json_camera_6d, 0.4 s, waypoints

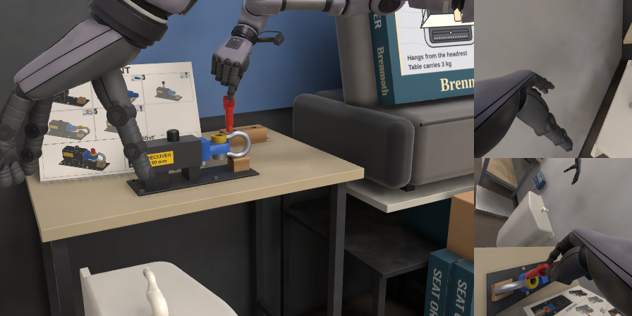R -17 -156 1255, -21 93 29, -34 21 -92, 0, tips 14 37 124, 21 55 125, 5 45 63, -12 43 56, -28 40 51. L -145 8 479, 2 96 29, 100 0 -9, 96, tips 15 12 123, 26 -105 124, 5 -106 125, -16 -106 122, -40 -102 103. Base. Camera 421, -2 -96 -29
{"right": {"position": [-0.017, -0.156, 1.255], "rotation": [0.918, 0.291, -0.268, -0.336, 0.214, -0.917], "gripper": 0.000, "thumb": [0.014, 0.037, 0.124], "index": [0.021, 0.055, 0.125], "middle": [0.005, 0.045, 0.063], "ring": [-0.012, 0.043, 0.056], "little": [-0.028, 0.040, 0.051]}, "left": {"position": [-0.145, 0.008, 0.479], "rotation": [0.087, -0.288, 0.954, 0.996, 0.003, -0.090], "gripper": 0.096, "thumb": [0.015, 0.012, 0.123], "index": [0.026, -0.105, 0.124], "middle": [0.005, -0.106, 0.125], "ring": [-0.016, -0.106, 0.122], "little": [-0.040, -0.102, 0.103]}, "base": [0.000, 0.000, 0.000]}

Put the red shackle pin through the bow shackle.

{"right": {"position": [-0.050, -0.150, 1.262], "rotation": [0.976, 0.211, 0.047, 0.003, 0.203, -0.979], "gripper": 0.000, "thumb": [0.016, 0.045, 0.122], "index": [0.020, 0.048, 0.122], "middle": [0.005, 0.045, 0.063], "ring": [-0.012, 0.043, 0.056], "little": [-0.028, 0.040, 0.052]}, "left": {"position": [-0.145, 0.008, 0.479], "rotation": [0.088, -0.290, 0.953, 0.996, 0.003, -0.091], "gripper": 0.096, "thumb": [0.015, 0.012, 0.123], "index": [0.026, -0.105, 0.124], "middle": [0.005, -0.106, 0.125], "ring": [-0.016, -0.106, 0.122], "little": [-0.040, -0.102, 0.103]}, "base": [0.000, 0.000, 0.000]}
